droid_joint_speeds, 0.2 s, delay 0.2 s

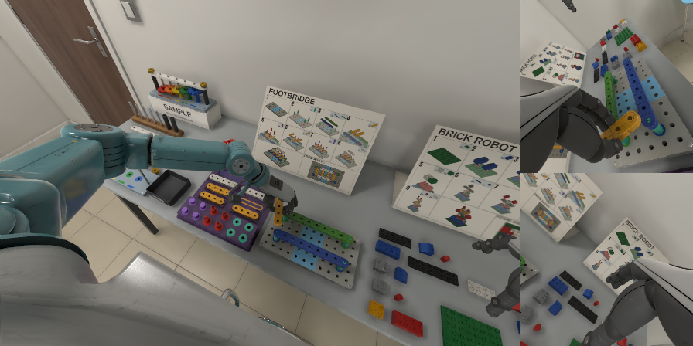R joints 89 81 -103 140 -139 64 -108, 383 -294 253, 0 0 -100, 100 0 0, 96, tips 15 -12 123, 21 106 124, 4 106 125. L joints 59 45 -85 98 78 -38 -24, 428 123 108, 1 -2 -100, -32 95 -3, 20, tips 15 -29 124, 23 -64 125, 7 -64 125. Torso joints 397. Base. Camera 110 34 669, 58 28 -77, 43 -90 0

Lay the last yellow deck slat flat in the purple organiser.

[0.00, 0.00, 0.00, 0.00, 0.00, 0.00, 0.00, 0.00, 0.000, 0.000, 0.000, 0.000, 0.000, 0.000, 0.000, 0.000, 0.000, -0.60, 0.13, 0.53, 0.25, -1.53, -0.33, 1.90, 0.94, 0.000, 0.000, 0.000, 0.000, 0.000, 0.000, 0.000, 0.000, 0.000, 0.000, 0.000, 0.000, 0.00]
